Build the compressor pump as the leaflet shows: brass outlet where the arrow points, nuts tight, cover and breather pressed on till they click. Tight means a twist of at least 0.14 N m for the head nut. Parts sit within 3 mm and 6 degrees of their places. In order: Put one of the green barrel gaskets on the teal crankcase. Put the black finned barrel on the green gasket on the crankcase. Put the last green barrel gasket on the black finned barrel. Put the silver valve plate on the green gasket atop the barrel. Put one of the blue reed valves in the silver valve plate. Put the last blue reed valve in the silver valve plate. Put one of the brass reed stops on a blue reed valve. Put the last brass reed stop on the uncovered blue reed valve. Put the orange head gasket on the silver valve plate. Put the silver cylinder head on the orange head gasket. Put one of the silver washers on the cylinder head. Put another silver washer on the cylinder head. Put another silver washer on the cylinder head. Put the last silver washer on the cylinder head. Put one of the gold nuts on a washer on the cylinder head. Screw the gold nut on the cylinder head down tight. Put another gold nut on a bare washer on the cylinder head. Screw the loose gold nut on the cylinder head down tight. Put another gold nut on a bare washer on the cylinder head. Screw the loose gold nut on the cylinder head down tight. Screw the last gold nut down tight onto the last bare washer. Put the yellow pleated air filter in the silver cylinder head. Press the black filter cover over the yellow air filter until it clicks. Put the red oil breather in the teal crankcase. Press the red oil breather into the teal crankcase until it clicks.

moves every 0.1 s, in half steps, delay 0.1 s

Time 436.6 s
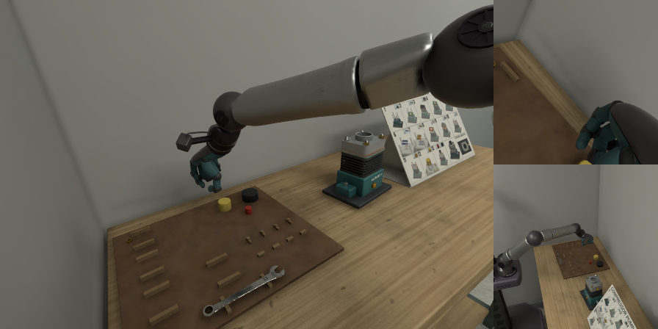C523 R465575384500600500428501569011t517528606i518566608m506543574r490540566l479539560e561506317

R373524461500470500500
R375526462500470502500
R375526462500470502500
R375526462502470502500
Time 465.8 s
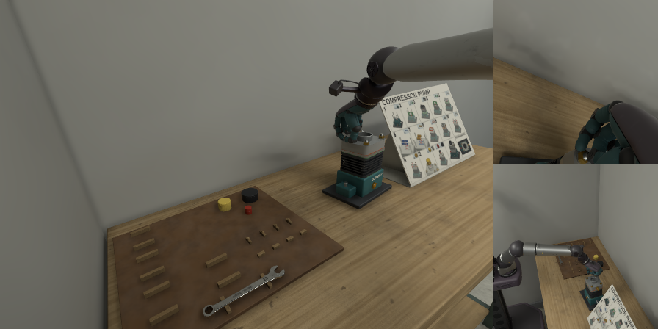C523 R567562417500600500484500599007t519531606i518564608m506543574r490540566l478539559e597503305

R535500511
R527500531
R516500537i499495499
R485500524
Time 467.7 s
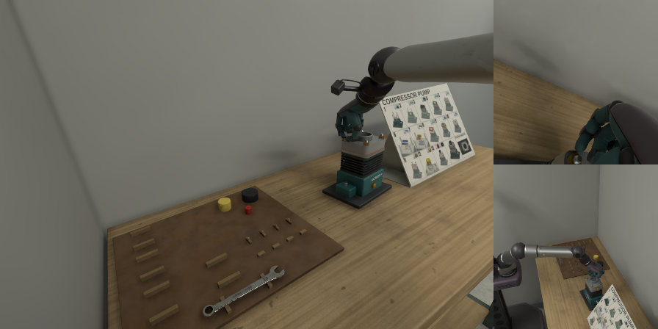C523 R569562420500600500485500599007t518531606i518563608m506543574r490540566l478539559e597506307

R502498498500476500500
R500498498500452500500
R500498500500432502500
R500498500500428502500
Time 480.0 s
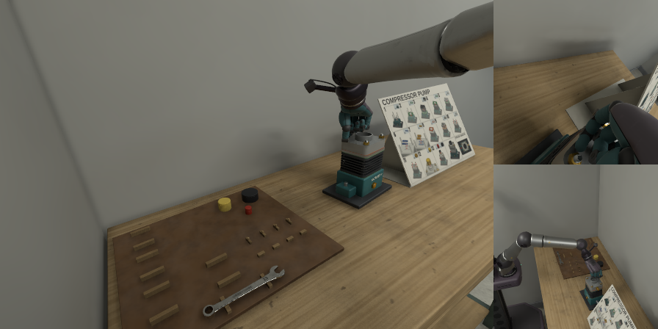C523 R569562419499600500556500583008t516530606i518563608m507543570r490540562l478540556e577499309

Rt501500500r500500502l500500502
Rm500500501r500500502
R500498498l501500501
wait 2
R500496498500474498500
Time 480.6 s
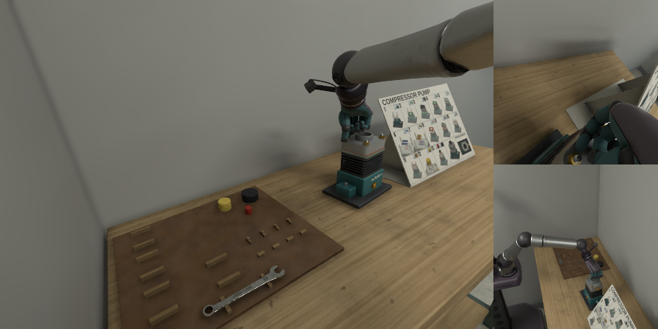C523 R569562420499600500556500583008t517531606i518564608m506543574r490540566l479539559e577499309

R500496500500448498500
R502496500500426498500
R500498500500420500500e579516489
R500498500502418502500
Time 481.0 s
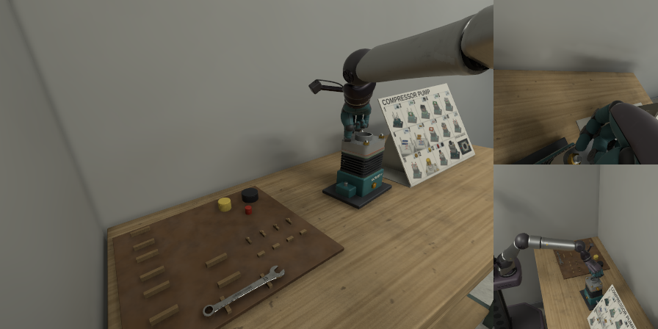C523 R569562420501600499529500596008t517531606i518564608m506543574r490540566l479539559e582499307

R500498500502424502500
R502498500502446502500
hold
hold
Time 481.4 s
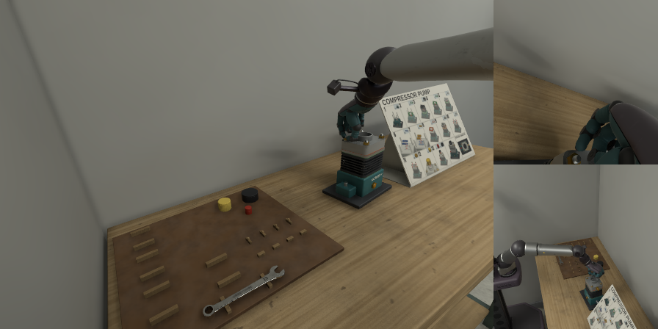C523 R569562420501600500490500599008t517531606i518564608m506543574r490540566l479539559e595503306

R500498498500498500500
hold
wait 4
R497498497
hold
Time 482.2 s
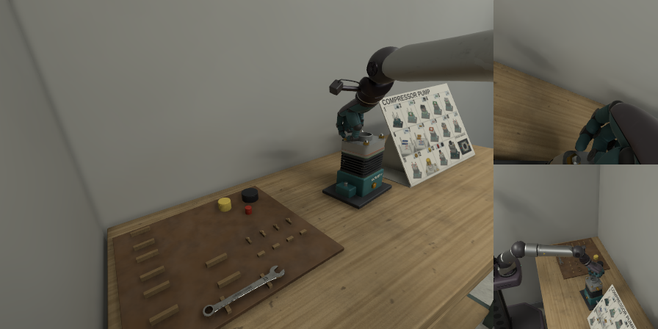C523 R569562420500600500488500599008t517531606i518564608m506543574r490540566l479539559e596504307

hold
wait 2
Rt500505500i500495500
hold
Ri500495500
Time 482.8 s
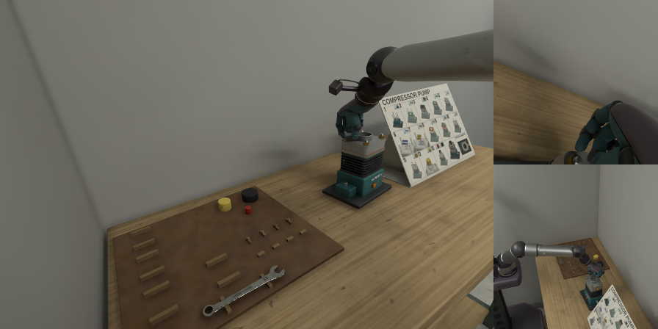C523 R569562420500600500488500599006t517532606i518563608m506543574r490540566l479539559e596504307

Rt500498500i500495500
R500500498t500497500i500495500
Rt501502498i501496498
R499500496500506500500i501497497m500500499r500500499l500500499
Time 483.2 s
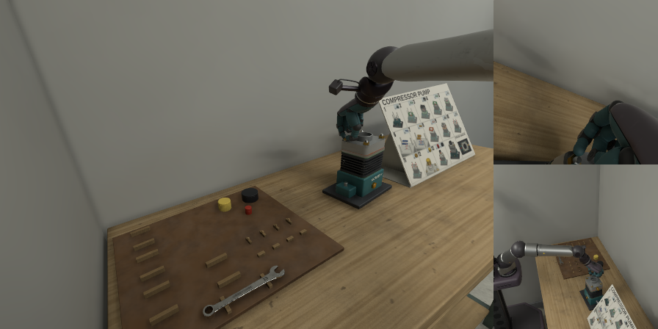C523 R569561420500600500488500599003t517532607i518557609m506543574r490540566l479539559e596504307

R501500496498514502500t501506498i501495497m500500498r500500498l500500498
R501500496498524502500i501494497r500500497
R502500498500528500500t500505498i501493497m500500498l500500498
R501500496500530500500t500506497i501492496m500500498
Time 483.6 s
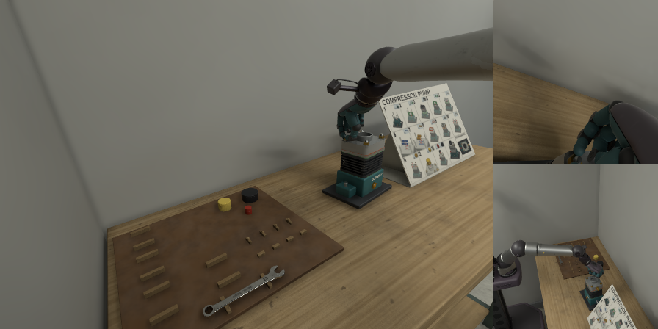C523 R569562420499600500494500600002t517534606i519558608m506543572r490540564l479539558e594503307

R501500496500532500500t501507497r500501499
R503500495500532500500
R503502495500532498500t503508497i502490495m500500499r500501499l500501499
R503502495500532498500
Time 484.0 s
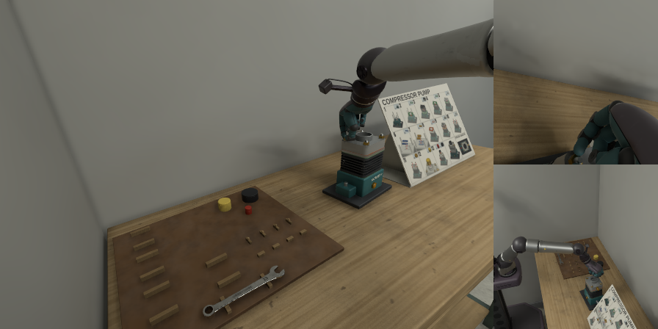C523 R569562420499600500512500599002t515534606i518558608m506543570r490541562l479539557e589500306

R503502495500532498500t504509496i502489494r500500499e473496506
R503502495500532500500t504510495i502488493m500500499
R505502495500532500500
R505502495500532500500t504511495i503486492r500500499l501500499
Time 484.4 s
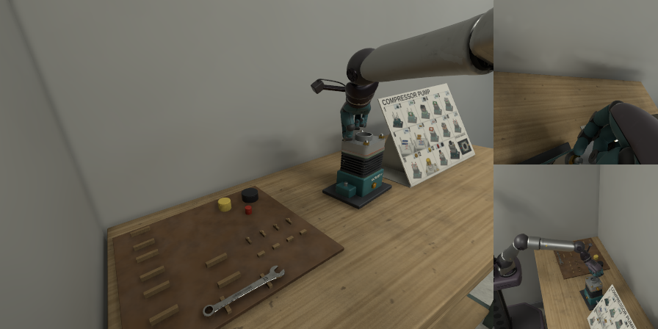C523 R569561420499600500530500595002t515534606i518559609m506543569r490541561l478540556e584499307

R505502495500532498500
R507502494500532498500t505512494i503485491m500501499
R507502494500532500500t505513493
R507502492498526500500
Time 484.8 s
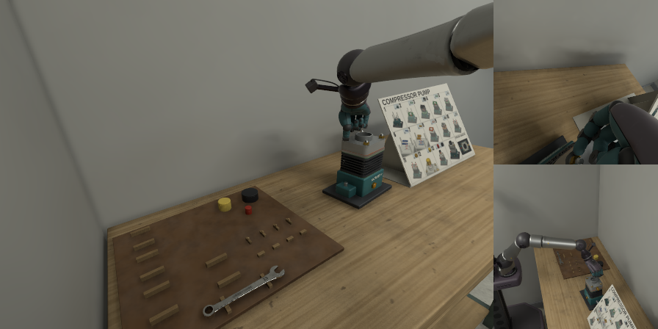C523 R568561420500600501546500589002t515534606i519558609m506544568r490541561l479540555e579498308

R505502493498518500500t505515492i502484490m500500499r500500499l500500499
hold
Rt505516491i502483489
hold
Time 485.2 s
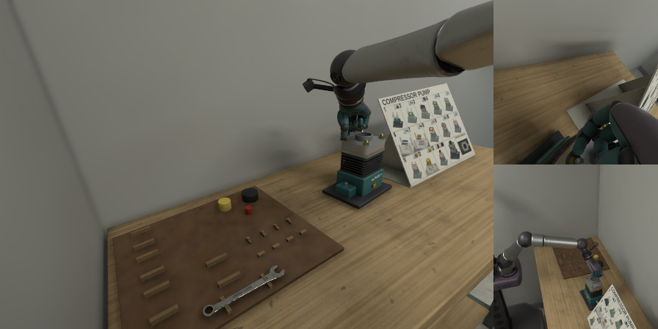C523 R568561420499600500556500583002t517534606i519558609m506544567r490541560l479540554e576499309

Ri504482488m500500499r499501499
R507502492t501512493i502486491
Rt500504498i500495497r501500500
Rt500499500i500501500m500500501r501499501
Rt500496501i500503500
Rt500495500i500504500
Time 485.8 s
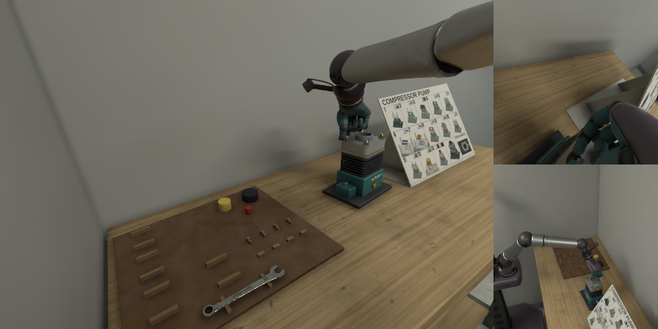C523 R569562420499600500557501582002t520535606i519559609m506544567r491541560l479540554e576499309

hold
Rt499499500i499503500m500500501l500500501
Ri499501500m500499504r499500502l500500502
Rt498500500m500499505r499499503l500500503
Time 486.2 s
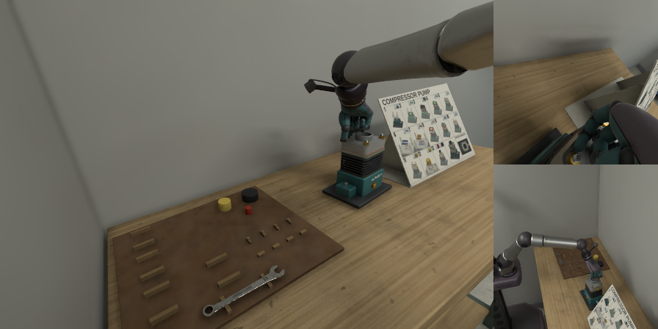C523 R570562419499600500557501582008t519531606i519563608m506544567r491541560l479540554e576499309

Ri500500499m500500505l500500503
Rr500499503
Rr500500502l500500502
Rm500500501r500500502
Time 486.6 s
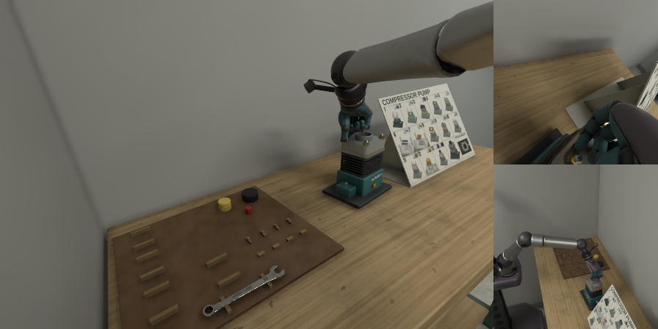C523 R569562420499600500557501582008t518531606i518564608m506544573r490539564l478540558e576499309

Rl500499501
Rr500501501
hold
Rl501500501
hold
hold
R502496498
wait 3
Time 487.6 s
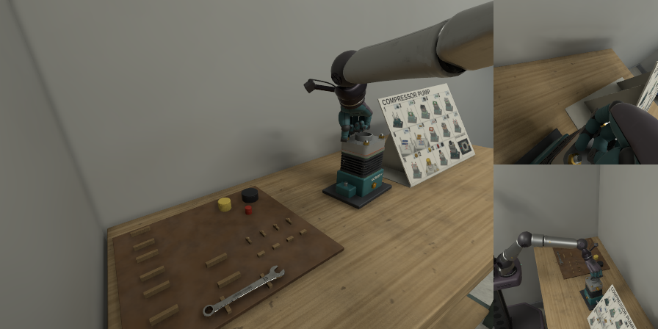C523 R569562420499600500557501582008t518531606i518564608m506543574r490541566l479539560e576499309

R500500500502474500500
R500500500502446498500
R502500500502426500500
R502498500500420500500e579514487
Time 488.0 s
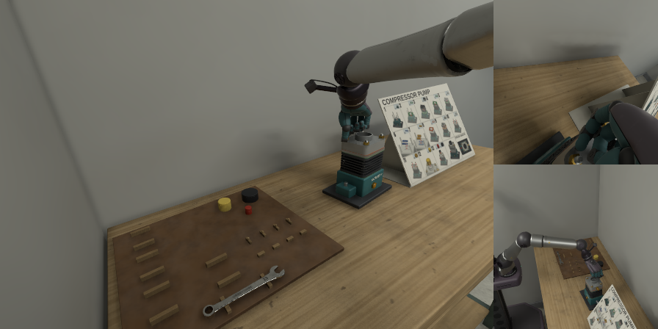C523 R569562420500600500546500589008t518531606i518564608m506543574r490541566l479539560e579498308

R500498500500420500500
R500498500500424502500
R502498500502446502500
R502496498
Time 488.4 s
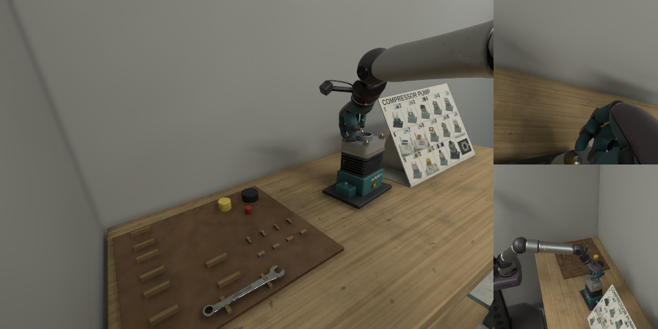C523 R569562420501600500502500600008t518531606i518564608m506543574r490541566l479539560e591502306

hold
R499498496500498500500
hold
hold
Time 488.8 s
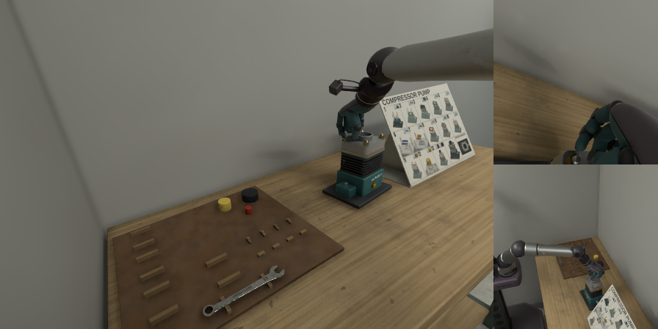C523 R569562420500600501489499599008t518531606i518564608m506543574r490541566l479539560e595503306

R500498498
Rt500505500i500495500
hold
Ri500495500
Rt500497500i501495500
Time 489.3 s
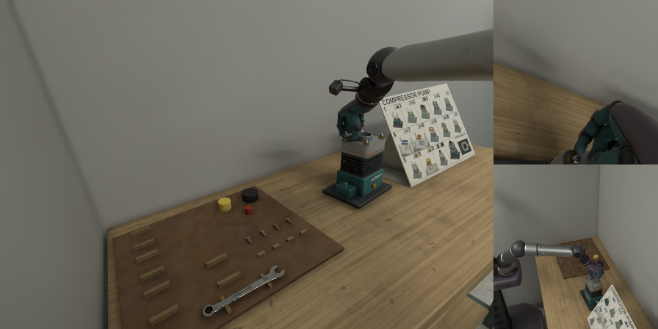C523 R569562420500600500489500599003t517534606i518559608m506543574r490541566l479539560e595504307

Rt500497500i501495500
Rt501503498i501496498l500500499
Rt502515492i503488491m500500497r500500497l500500498
Rt503523486i504481484l500500497
